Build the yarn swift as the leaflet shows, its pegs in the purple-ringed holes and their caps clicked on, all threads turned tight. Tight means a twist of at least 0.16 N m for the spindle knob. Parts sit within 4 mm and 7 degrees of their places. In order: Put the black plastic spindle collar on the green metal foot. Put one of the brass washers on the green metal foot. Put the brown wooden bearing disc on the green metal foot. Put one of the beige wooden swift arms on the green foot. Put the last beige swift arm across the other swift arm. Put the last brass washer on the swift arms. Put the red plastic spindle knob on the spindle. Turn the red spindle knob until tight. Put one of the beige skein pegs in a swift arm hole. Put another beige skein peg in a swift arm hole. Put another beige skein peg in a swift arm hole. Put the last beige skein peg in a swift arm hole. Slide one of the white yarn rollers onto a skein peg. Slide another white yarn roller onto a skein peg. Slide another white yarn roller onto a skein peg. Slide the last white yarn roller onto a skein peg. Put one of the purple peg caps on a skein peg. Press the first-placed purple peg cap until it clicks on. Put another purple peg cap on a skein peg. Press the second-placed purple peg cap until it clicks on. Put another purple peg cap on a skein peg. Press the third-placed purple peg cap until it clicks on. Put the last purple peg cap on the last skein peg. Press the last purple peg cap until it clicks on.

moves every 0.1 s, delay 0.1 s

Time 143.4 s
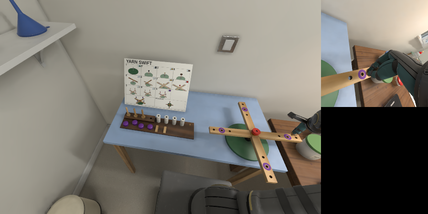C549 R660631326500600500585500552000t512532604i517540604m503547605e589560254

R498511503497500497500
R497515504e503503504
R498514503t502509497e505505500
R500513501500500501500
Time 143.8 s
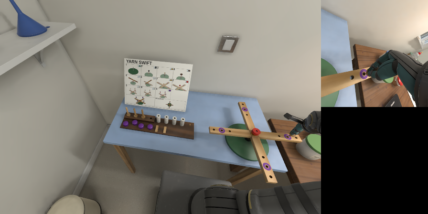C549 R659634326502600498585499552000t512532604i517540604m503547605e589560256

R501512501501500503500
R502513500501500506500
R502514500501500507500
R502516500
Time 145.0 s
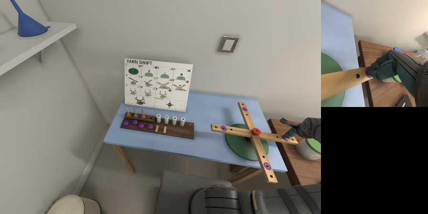C550 R656650328495600499584505554000t513533604i518540604m503547605e593572255

Rt501509497i499496498m501496499
R499507500t500503499i500499499m500499499
R500504500t500499500i500501500m500501500
R500499500t500498500i500501500m500501500
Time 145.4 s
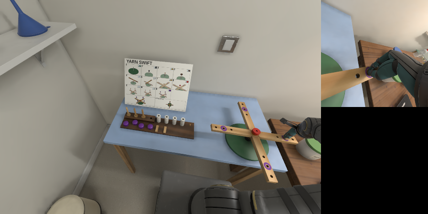C550 R656650328495600499584505554000t513533604i518541604m503548605e593572255

R501494500t500497500i500502500m500502500
R500486500t500497500i500503500m500503500
R500478501t500494500i500509500m500506500
R500471501t500489501i500518501m500511501
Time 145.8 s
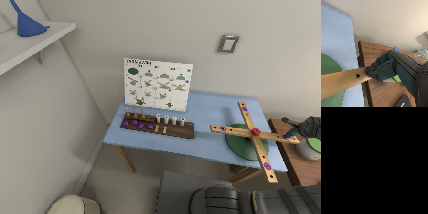C549 R659642326494600499585506552005t513530604i518543604m503551605e594566254

R500469501t500489501i500515501m500508501
R500468501t500493500
R500468500
R497466501500499501500
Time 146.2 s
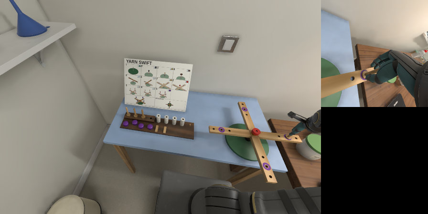C549 R659632327494600499585505552027t513520605i518558605m503559606e592564253

R491465504
R474471509500497500500
R456479515500495500500
R442491519500493500500
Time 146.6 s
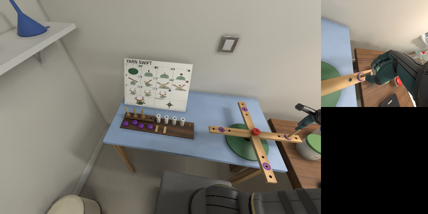C549 R654620328494600499584506554028t513519604i518559605m503559606e587559252

R436500520500492500500
R434506520500491500500
R434508520500490500500
R434508519500490500500
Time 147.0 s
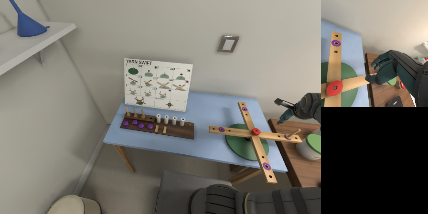C549 R633620335495600498578505562028t513519604i518559605m503559606e576551252

R434507519501489500500
R434507519501488500500
R434508518500488500500
R434508518500488500500e479493505
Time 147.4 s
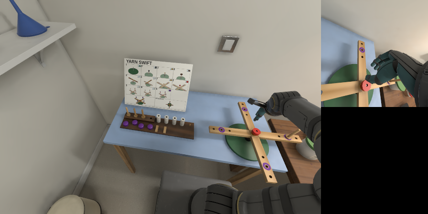C549 R610622342496600499569504572028t513519604i518559605m503559606e566547254

R433508518500487500500
R433507517501487500500
R433507516501487500500
R434507516501487500500
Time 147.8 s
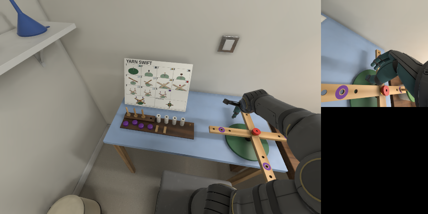C549 R590624347497600498559503581028t513519604i518559605m503559606e561545256

R434507516500486500500e484497510
R433507515500486500500
R433507515500486500500
R433507514501487500500
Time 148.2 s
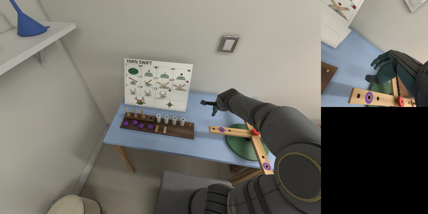C550 R564626351498600498543502590028t513519604i518559605m503559606e552542258

R433506514501487500500
R433506513501487500500
R433507513501487500500
R433508512501488500500
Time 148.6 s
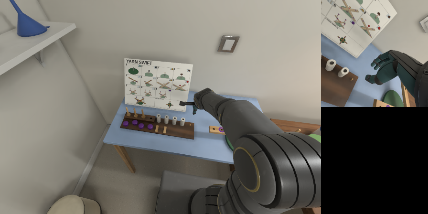C550 R540628355499600499528501596028t513519604i518559605m503559606e536543262

R433508512500488500500
R433508511500489500500
R433507511500489500500
R433507510501490500500
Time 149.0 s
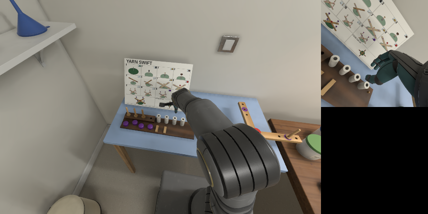C550 R520630359500600499516501599028t513519604i518559605m503559606e527546265

R433507510501491501500
R435507510501492501500
R437507509500493501500
R445506507500494500500
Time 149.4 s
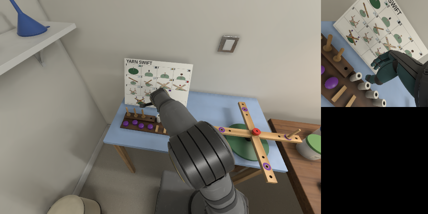C550 R496633363500600500505500600028t513519604i518559605m503559606e517551269

R454505505500496500500
R466503504
R476502503
R485501502
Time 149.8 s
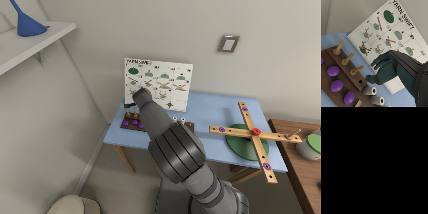C550 R478635365501600500500500600028t513519604i518559605m503559606e508558272

R491501502
hold
R499499501
R500499500
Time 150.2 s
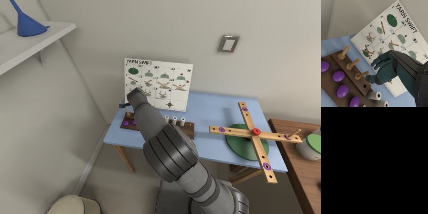C550 R474636365500600500500500600028t513519604i518559605m503559606e507559272

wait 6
R502499500
hold
hold
hold
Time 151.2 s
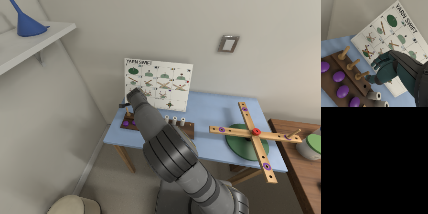C550 R474635365500600500500500600028t513519604i518559605m503559606e507559272

R502512501t500502500i500498500m501496499
R502526501t500501500i500499500m501499499
R503541501t500506499i499497499m500498499
R502546500t500503500i500498500m500498500
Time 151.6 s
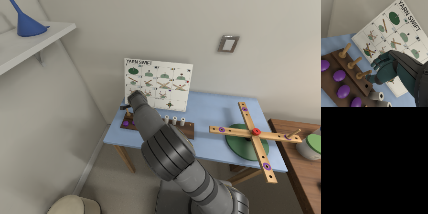C550 R474641365500600500500500600025t513520604i518558605m504557605e506560273

R502541500t500503500i500498500m500499500
R501530500t500507499i500495500m500497500
R501516500t500499500i500501500m500501500
Rt500503500i500498500m500499500
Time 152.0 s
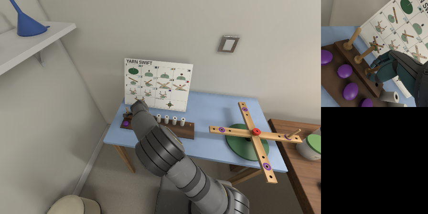C550 R475654365500600500500500600016t513526603i518554605m503555605e501566276

Rt499497501i500502500m500500501
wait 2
Rt500502501i500499501m500497500
Rt500505500i500497500m500494499
Ri500496500m500494500
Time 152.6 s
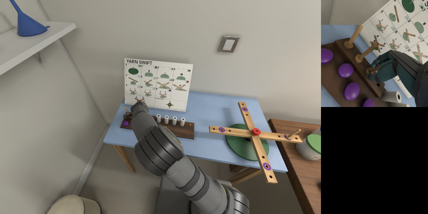C550 R475655365500600500500500600018t513524605i518555605m503554606e501566276

Rt500506500i500494500m500495500
R501500500t500505500m500495500
Rt500504500i500495500m500495500
Rt500505500i500494500m500495500
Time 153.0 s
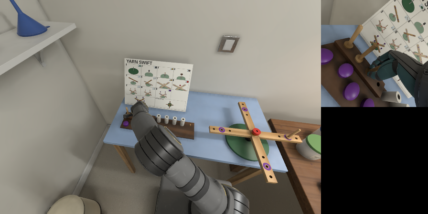C550 R475655365500600500500500600006t513530605i518550606m503548605e501566276

Rt500502499i500498499m500500499
Rt501507497i500496498m500499498
Rt501512495i499494497m500498498
R501498500t501514495i499491497m500496499
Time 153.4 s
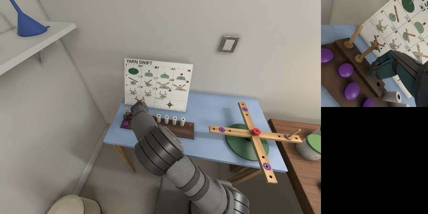C550 R475655365500600500500500600003t513532604i518548605m503546605e501566276

R501490500m500496499
R502479500i499491496
R508468500500499500500i499490496
R518462500500498500500
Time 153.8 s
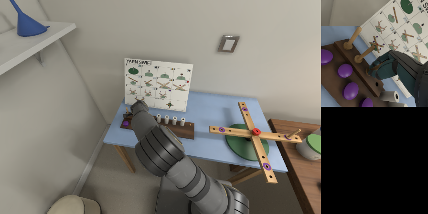C550 R475652365500600500500500600000t512534604i518549606m503544605e502565276

R536465498500496500500
R552472496500494500500
R563481494500493500500
R568487492500492500500
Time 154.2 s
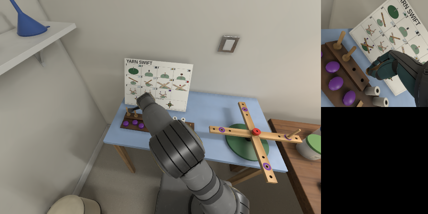C550 R488640364500600500494500600000t512534604i518549605m503544605e516553273

R569490490500491500500
R569490488500491500500
R568490486499490500500
R568490484499490500500
